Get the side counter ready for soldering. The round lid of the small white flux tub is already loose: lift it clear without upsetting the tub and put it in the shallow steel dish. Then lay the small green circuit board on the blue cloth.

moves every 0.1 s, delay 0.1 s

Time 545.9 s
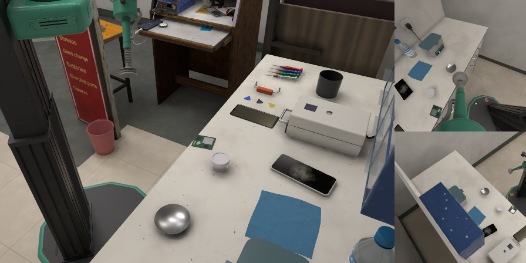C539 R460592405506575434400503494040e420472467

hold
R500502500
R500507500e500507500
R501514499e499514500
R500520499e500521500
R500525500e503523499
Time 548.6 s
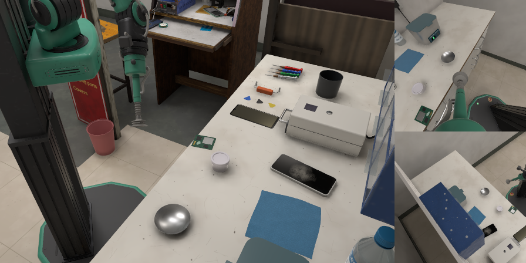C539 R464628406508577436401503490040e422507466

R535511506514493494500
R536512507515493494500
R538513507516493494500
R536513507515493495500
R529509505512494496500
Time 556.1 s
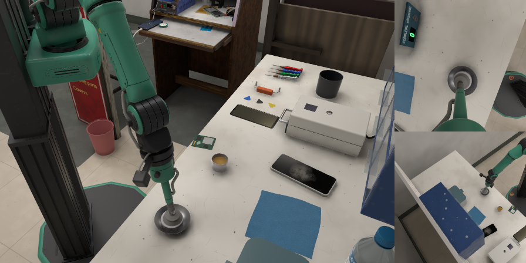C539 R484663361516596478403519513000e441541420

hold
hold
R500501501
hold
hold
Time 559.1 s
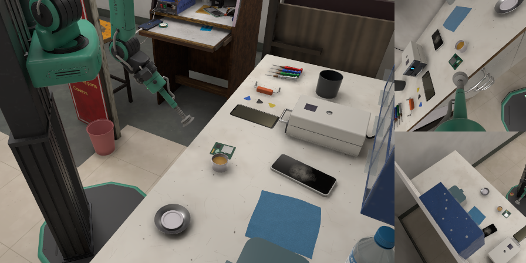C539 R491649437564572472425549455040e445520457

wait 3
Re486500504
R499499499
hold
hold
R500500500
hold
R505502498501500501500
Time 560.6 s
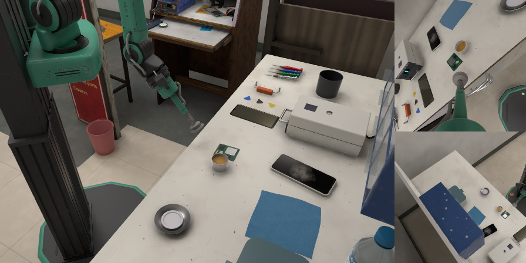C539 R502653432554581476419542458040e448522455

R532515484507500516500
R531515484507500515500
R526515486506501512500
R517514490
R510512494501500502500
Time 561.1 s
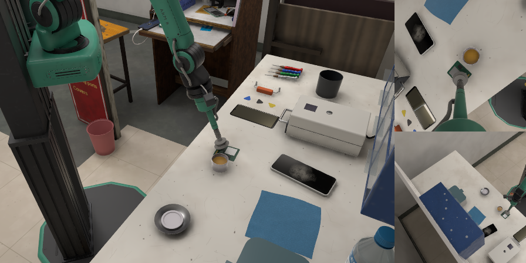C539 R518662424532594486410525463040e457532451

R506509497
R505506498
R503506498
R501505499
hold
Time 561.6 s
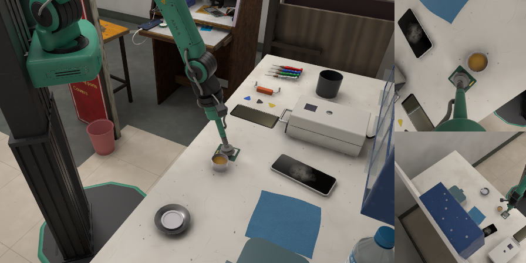C539 R521666422531594486410524463040e459536449

R499501500
R499501500500500500460
hold
hold
hold
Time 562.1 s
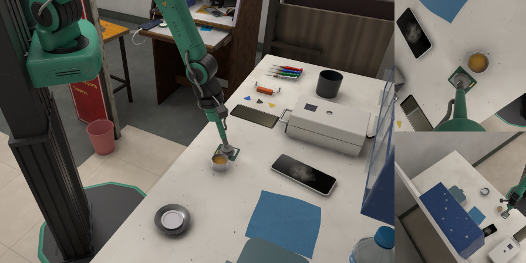C539 R521666422531594486410524463000e460536449

hold
hold
hold
R503501498499500499500
hold
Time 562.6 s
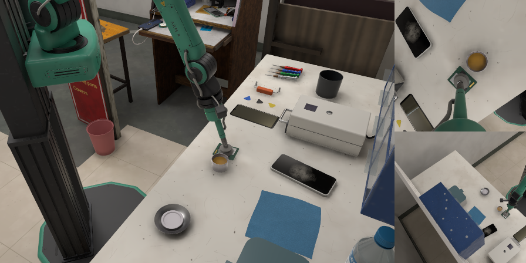C539 R520666422530594487410524463000e460536449

hold
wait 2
R502501499
R502502498
R502502498
hold
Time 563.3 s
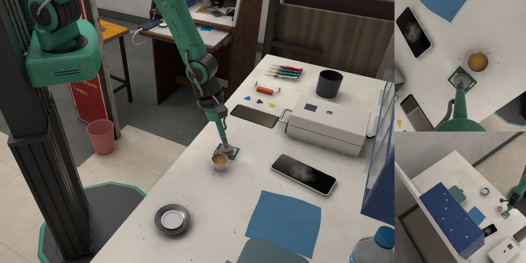C539 R521666422530594487410524463000e460536449

hold
R501498499
R501494498
R502486498
R502480496
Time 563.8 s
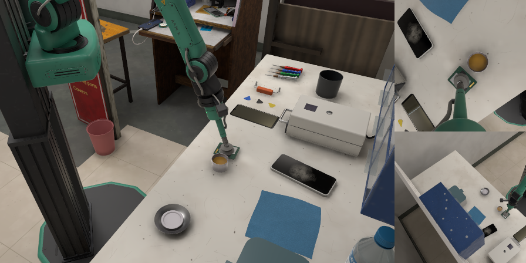C539 R521663422531594487410524463000e459534450

R503480494499501500500
R504483493
R505488493
R504492494499501499500
hold
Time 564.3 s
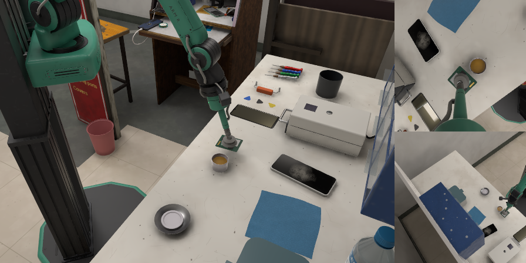C539 R522655419530594486410523464000e456530450

R502500499
hold
hold
R505498491499501499500
R510495480499502498500
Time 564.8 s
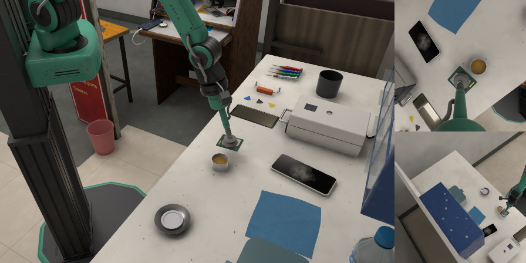C539 R523654418530594485409523465000e456531450

R517492467499504498500
R523492458499505498500
R526494452499506498500
R526497449498506498500
R527499448497506497500
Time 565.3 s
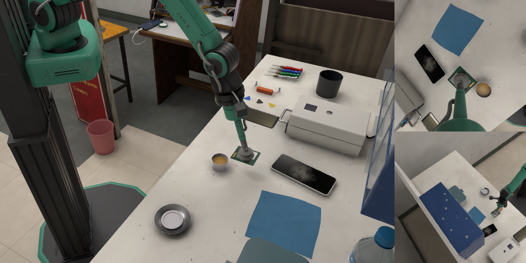C539 R533651397530594483407525473000e459540441

R527502449497506497500
R526506451498505497500
R525510455498504497500
R520514464497503497500
R515517475
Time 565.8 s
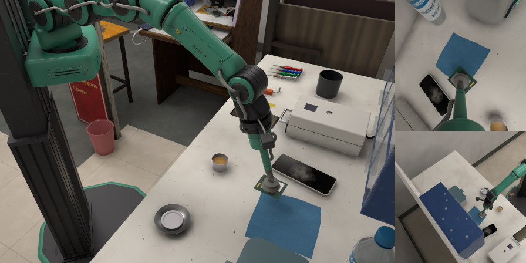C539 R544654374530593479406526480000e463564431

R512519481498501498500
R511520484498501498500
R508519489
R505516494e498545501
R504510497e498540501
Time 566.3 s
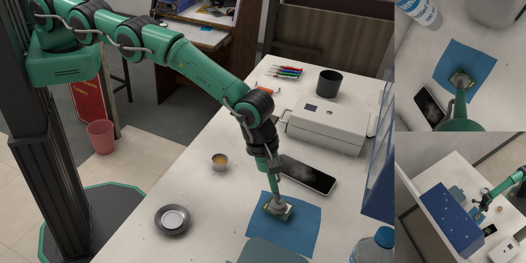C539 R547663368531592478406527481000e464587430

R503509498500501500530e498529502
Re499515501
hold
R505500497
hold
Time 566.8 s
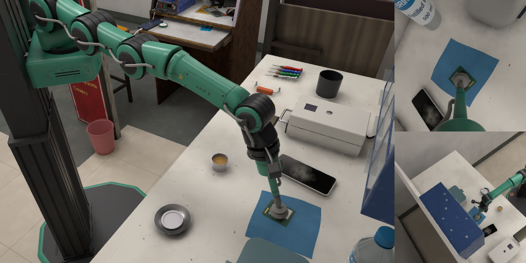C539 R548665368531593478405527482040e463594430

hold
hold
hold
R500500500
hold
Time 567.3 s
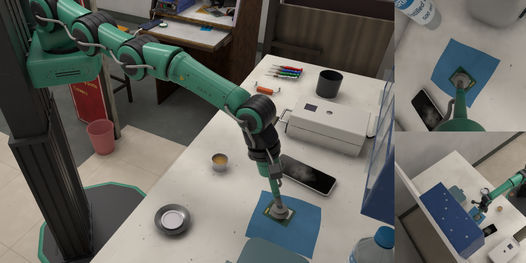C539 R548665368531592477405527482040e463593430

hold
R499497500e501478499
R497492502
R493483505499500499500
R491477507498500497500
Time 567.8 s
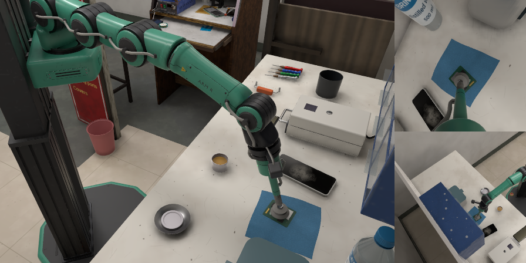C539 R547663369531592477406527482040e464577430

R490473507496500494500
R488478508494500492500
R487480509492500490500
R485479512491500488500
R483477513490500486500
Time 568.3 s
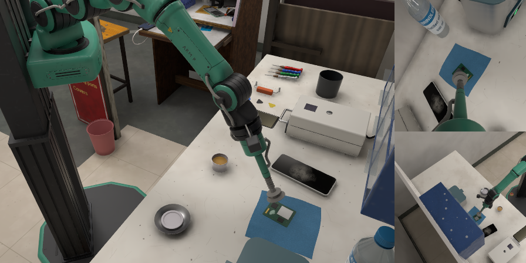C539 R542650373546582466411540477040e458548434

R482478513490500486500
R483480512491500488500
R486483509494500493500
R491487507497500496500
R495493504
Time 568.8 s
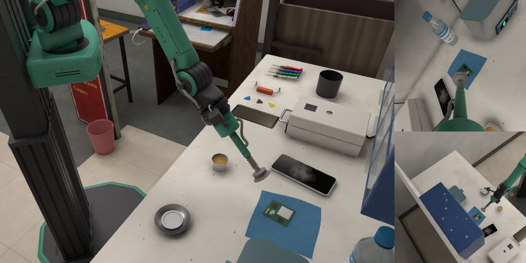C539 R534641378559568457419552471040e452534438

hold
hold
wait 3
R498498501
R498498502
hold
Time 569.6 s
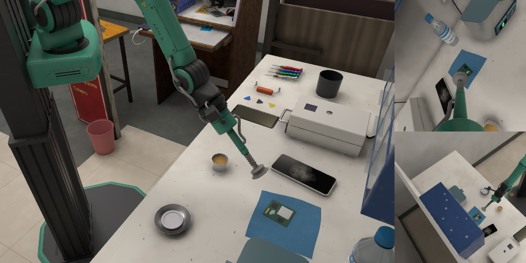C539 R534640378559568457419552471040e451533439

hold
hold
hold
hold
hold
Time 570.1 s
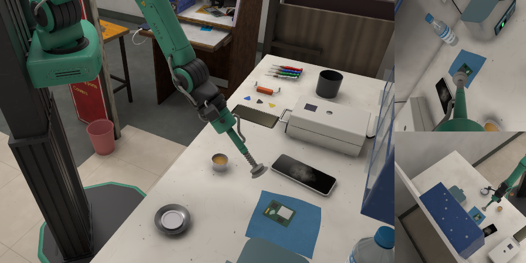C539 R534640379559568457419552471040e451533439

hold
hold
hold
hold
hold
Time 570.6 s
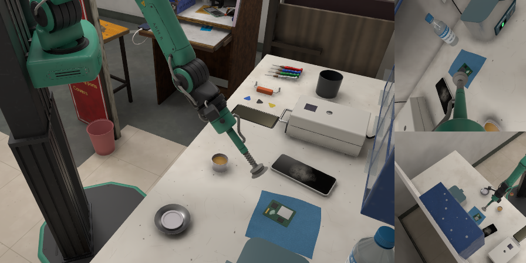C539 R534640379559568457419552471040e451533439

done
